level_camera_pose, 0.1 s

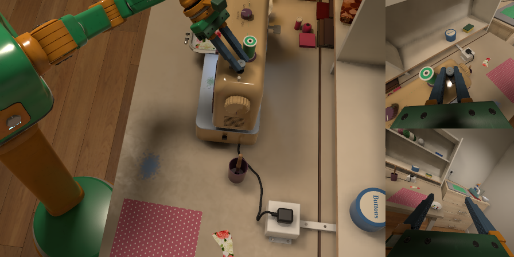R -519 912 160, 94 7 -33, -28 -35 -89, 80. L 102 895 616, 60 65 -46, -61 0 -79, 19. Camera 1236, -1 90 44, 100 1 0
R370728290594507467472465411080 L526724404560565454439500421019

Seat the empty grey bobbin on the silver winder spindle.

L526725404560565454439500421000
